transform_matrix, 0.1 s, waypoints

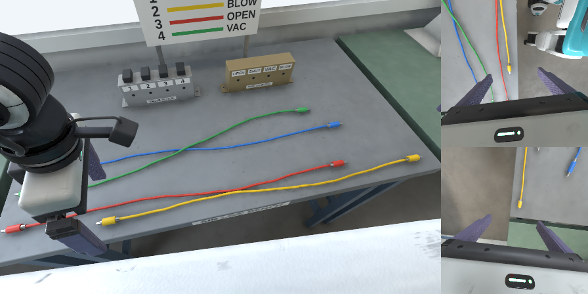R 338 -545 154, 2 -24 -97, 100 7 0, 128. L 277 193 127, -9 15 -99, -98 -19 6, 128. Base. Head -7 57. Camera 139 -8 500, 54 -6 -84, -12 -99 0
right matrix: -0.066 0.998 0.020 0.338 0.967 0.069 -0.244 -0.545 -0.244 0.003 -0.970 0.154; gripper: 0.128
left matrix: 0.180 -0.980 -0.088 0.277 -0.971 -0.191 0.145 0.193 -0.159 0.059 -0.986 0.127; gripper: 0.128
base: 0.000 0.000 0.000
head: -0.120 1.000

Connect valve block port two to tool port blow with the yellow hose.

right matrix: -0.066 0.998 0.020 0.338 0.967 0.069 -0.244 -0.545 -0.245 0.003 -0.970 0.155
left matrix: 0.119 -0.992 -0.042 0.285 -0.969 -0.125 0.215 0.209 -0.218 0.015 -0.976 0.133
head: -0.119 0.998
